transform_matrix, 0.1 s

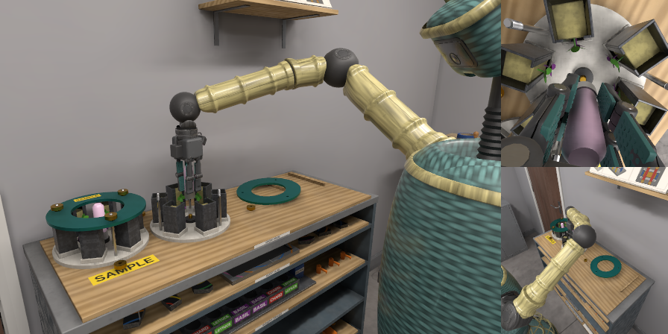R 775 -5 1018, 0 0 -100, -99 16 0, 25. Base. Camera 46 690 1362, 56 -78 -28, -81 -59 0
matrix: -0.157 -0.988 -0.003 0.775 -0.988 0.157 0.003 -0.005 -0.003 0.004 -1.000 1.018; gripper: 0.025
base: 0.000 0.000 0.000

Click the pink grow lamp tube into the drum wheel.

matrix: -0.158 -0.988 0.000 0.776 -0.988 0.158 0.005 -0.003 -0.005 0.001 -1.000 0.997; gripper: 0.017
